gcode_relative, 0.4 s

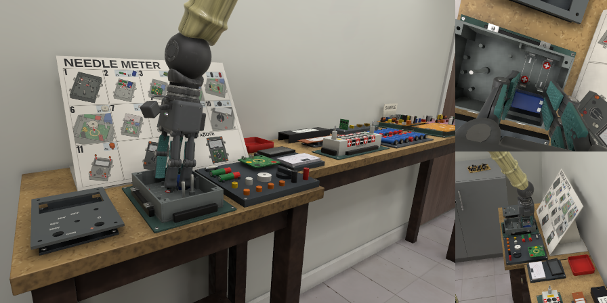R 703 -139 24, 6 16 -99, 96 -29 1, 47. Camera 268 216 219, 61 -75 -26, -77 -64 2

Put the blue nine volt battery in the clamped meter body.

G91 G1 X-0.2 Y0.2 Z15.2 A0.5 B-0.1 C0.0 S62.2
